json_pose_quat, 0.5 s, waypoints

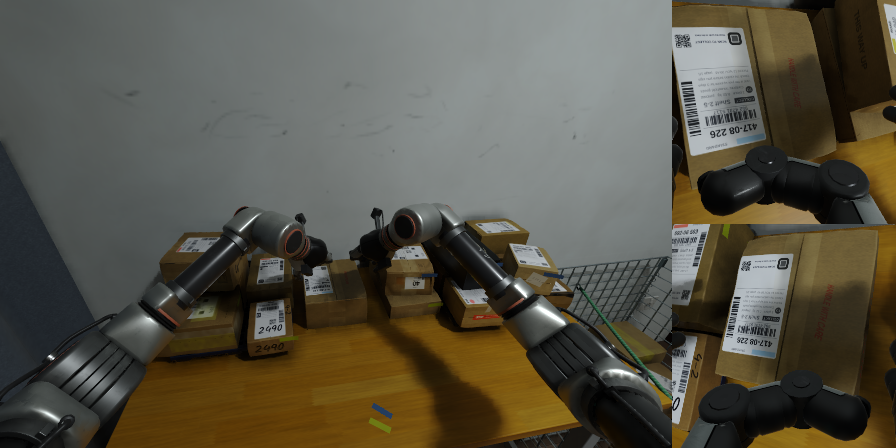R 756 -158 204, 56 40 -72, 25 -91 -32, 31, tips 0 25 99, 23 74 147, 0 74 147, -23 74 147. L 755 -79 202, 56 -42 -71, -26 -91 33, 31, tips 0 -25 99, 23 -74 147, 0 -74 147, -23 -74 147. Base. Camera 140 -14 636, 88 -14 -46, -15 -99 0
{"right": {"position": [0.756, -0.158, 0.204], "rotation": [0.195, -0.925, -0.067, -0.318], "gripper": 0.031, "thumb": [0.000, 0.025, 0.099], "index": [0.023, 0.074, 0.147], "middle": [0.000, 0.074, 0.147], "ring": [-0.023, 0.074, 0.147]}, "left": {"position": [0.755, -0.079, 0.202], "rotation": [0.204, 0.923, -0.073, 0.319], "gripper": 0.031, "thumb": [0.000, -0.025, 0.099], "index": [0.023, -0.074, 0.147], "middle": [0.000, -0.074, 0.147], "ring": [-0.023, -0.074, 0.147]}, "base": [0.000, 0.000, 0.000]}

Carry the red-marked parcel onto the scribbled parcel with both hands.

{"right": {"position": [0.791, -0.156, 0.135], "rotation": [0.221, -0.919, -0.075, -0.317], "gripper": 0.030}, "left": {"position": [0.790, -0.074, 0.133], "rotation": [0.217, 0.920, -0.076, 0.316], "thumb": [0.000, -0.026, 0.100]}}
